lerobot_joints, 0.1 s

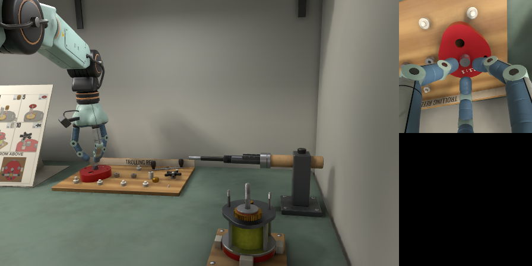R joints -26 64 34 -4 71 -37, 615 315 70, 3 2 -100, 44 90 3, 22, tips 0 -19 146, 17 10 147, -16 10 146. Torso joints 247. Base. Camera -31 -373 309, 86 47 -20, 47 -88 -3
{"j1.pos": -26.3, "j2.pos": 64.4, "j3.pos": 34.5, "j4.pos": -4.3, "j5.pos": 70.9, "j6.pos": -36.9, "grip.pos": 16, "thumb_x.pos": 0.0, "thumb_y.pos": -19.3, "thumb_z.pos": 146.2, "index_x.pos": 16.8, "index_y.pos": 9.5, "index_z.pos": 146.6, "middle_x.pos": -16.2, "middle_y.pos": 9.8, "middle_z.pos": 146.3, "t1.pos": 247.4, "forward.pos": 0.0, "left.pos": 0.0, "turn_left.pos": 0.0}

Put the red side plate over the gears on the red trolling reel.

{"j1.pos": -26.4, "j2.pos": 64.4, "j3.pos": 34.6, "j4.pos": -4.4, "j5.pos": 70.8, "j6.pos": -36.8, "grip.pos": 16, "thumb_x.pos": 0.0, "thumb_y.pos": -19.4, "thumb_z.pos": 146.3, "index_x.pos": 16.1, "index_y.pos": 9.9, "index_z.pos": 146.8, "middle_x.pos": -16.5, "middle_y.pos": 10.0, "middle_z.pos": 146.4, "t1.pos": 247.5, "forward.pos": 0.0, "left.pos": 0.0, "turn_left.pos": 0.0}
